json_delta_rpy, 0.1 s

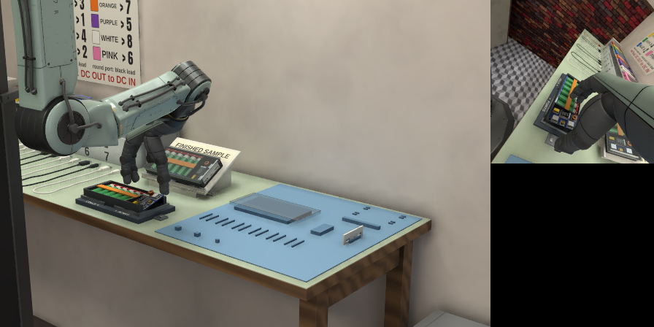R 96 349 76, 0 1 -100, -87 49 0, 93, tips 20 1 149, 31 113 150, 8 114 150, -14 48 80. Camera 739 -1201 596, -25 93 -28, 96 26 0

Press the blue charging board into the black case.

{"arm": {"position": {"x": 10.3, "y": -4.1, "z": -4.8}, "rotation": {"roll": 0.1, "pitch": 0.1, "yaw": 1.3}, "grip": 0.75, "index": {"index_x": 0.0, "index_y": 1.7, "index_z": 0.3}, "middle": {"middle_x": 0.0, "middle_y": -3.7, "middle_z": 0.0}}}
